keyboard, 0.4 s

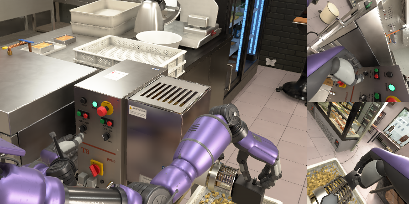R 449 910 1231, 6 100 4, 100 -5 -4, 29, tips 26 54 217, 37 109 219, 7 110 219, -22 110 213, -48 114 191. L -291 825 1333, 37 0 93, 81 -50 -32, 30, tips 27 -54 218, 37 -110 220, 7 -110 220, -22 -111 213, -48 -115 191. Camera 1763, 2 43 90, 100 -4 0

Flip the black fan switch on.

R> r7 w1 z29 thumb 0 -20 0 index 0 16 0 middle 0 15 0 ring 0 16 0 little 1 15 0 L> f1 w13
